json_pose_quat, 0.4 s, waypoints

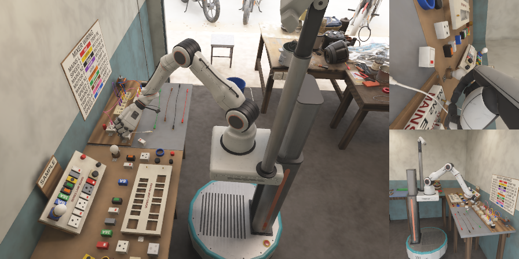R 718 -135 65, 75 1 -67, -1 100 0, 0, tips 27 52 155, 28 76 158, 10 64 89, -15 62 79, -31 60 72. Base. Camera 186 869 1132, 7 -70 -71, -100 -9 0
{"arm": {"position": [0.718, -0.135, 0.065], "rotation": [0.409, -0.007, 0.913, 0.002], "gripper": 0.000, "thumb": [0.027, 0.052, 0.155], "index": [0.028, 0.076, 0.158], "middle": [0.010, 0.064, 0.089], "ring": [-0.015, 0.062, 0.079], "little": [-0.031, 0.060, 0.072]}, "base": [0.000, 0.000, 0.000]}

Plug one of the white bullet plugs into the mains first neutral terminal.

{"arm": {"position": [0.717, -0.136, 0.060], "thumb": [0.029, 0.068, 0.147], "index": [0.029, 0.061, 0.148], "little": [-0.031, 0.059, 0.072]}}
